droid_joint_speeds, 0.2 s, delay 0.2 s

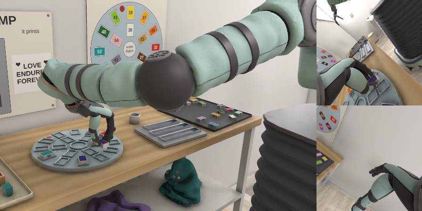R joints 77 82 -54 116 -134 90 -151, 506 -268 1110, 0 0 -100, 100 0 0, 81, tips 13 -10 103, 18 89 104, 3 90 105. L joints -3 71 4 80 142 -97 -63, 337 506 859, 2 -5 -100, -27 96 -5, 14, tips 13 -26 104, 18 -52 105, 3 -52 105. Torso joints 266. Base. Camera -345 805 1199, 79 -53 -31, -55 -84 5

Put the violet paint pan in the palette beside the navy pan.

[0.00, 0.00, 0.00, 0.00, 0.00, 0.00, 0.00, 0.00, 0.000, 0.000, 0.000, 0.000, 0.000, 0.000, 0.000, 0.000, 0.000, 0.02, -0.07, -0.03, -0.06, -0.06, 0.01, -0.06, 1.00, 0.000, 0.000, 0.000, 0.000, 0.000, 0.000, 0.000, 0.000, 0.000, 0.000, 0.000, 0.000, 0.00]
